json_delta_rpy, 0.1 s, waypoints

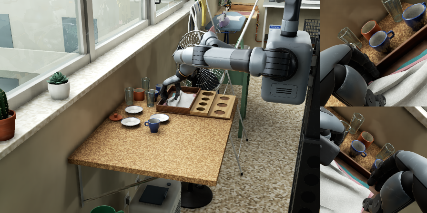R 527 -344 139, -1 3 -100, 100 7 -1, 23, tips 17 27 123, 25 67 125, 6 67 125, -14 67 121. L 587 -199 58, 0 -2 -100, -100 4 0, 34, tips 17 -22 123, 26 -72 125, 6 -72 124, -15 -72 121. Base. Camera 91 1618 794, 27 -88 -39, -96 -29 0

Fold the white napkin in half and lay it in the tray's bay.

{"right": {"position": {"x": -0.6, "y": 0.7, "z": 0.2}, "rotation": {"roll": 0.2, "pitch": 0.3, "yaw": 0.1}, "thumb": {"thumb_x": 0.1, "thumb_y": -0.2, "thumb_z": 0.3}, "index": {"index_x": -0.4, "index_y": 0.1, "index_z": 0.0}, "middle": {"middle_x": 0.0, "middle_y": 0.2, "middle_z": 0.1}, "ring": {"ring_x": 0.5, "ring_y": -1.0, "ring_z": -0.2}}, "left": {"position": {"x": 0.0, "y": 0.0, "z": -8.0}, "rotation": {"roll": -0.1, "pitch": 0.7, "yaw": -0.1}, "thumb": {"thumb_x": 0.1, "thumb_y": -0.2, "thumb_z": 0.0}, "index": {"index_x": 0.4, "index_y": -0.2, "index_z": 0.0}, "middle": {"middle_x": 0.0, "middle_y": -0.1, "middle_z": 0.0}, "ring": {"ring_x": -0.5, "ring_y": -0.4, "ring_z": 0.0}}}
